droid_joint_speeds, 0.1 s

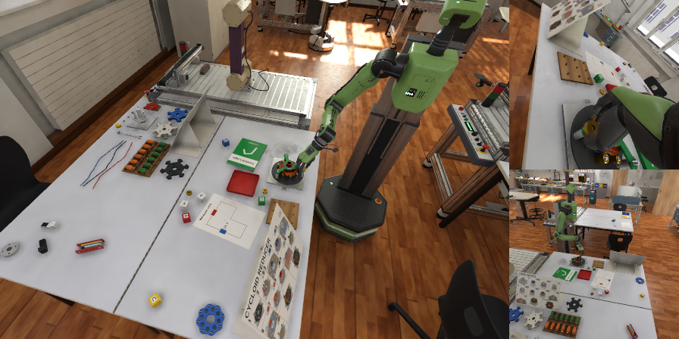R joints -12 29 112 -72 39, 410 -354 807, -5 -11 -99, 88 -47 0, 29, tips 16 25 124, 24 69 126, 6 69 125, -10 40 66. Torso joints 746. Base. Camera 1353 -203 1789, -61 -28 -74, -45 89 3

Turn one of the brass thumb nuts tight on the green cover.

[-0.05, -0.03, 0.00, 0.22, -0.70, 0.69, 0.000, 0.000, 0.000, 0.000, 0.000, 0.000, 0.000, 0.000, 0.000, 0.000, 0.000, 0.000, 0.000, 0.000, 0.000, 0.00]
